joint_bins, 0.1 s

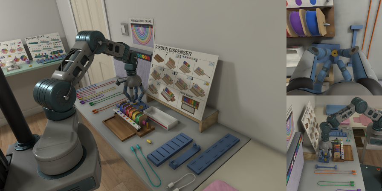R joints -80 46 50 76 0 54 -21, 486 427 57, 0 -1 -100, 58 81 -1, 33, tips 0 -27 157, 26 0 157, 0 26 157, -26 0 157. Torso joints 587. Base. Camera 157 -544 605, 33 82 -46, 91 -41 -9

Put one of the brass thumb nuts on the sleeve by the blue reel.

128 128 128 128 128 128 128 54 128 128 128 128 128 128 128 128 128 128 128 128 128 128 128 128
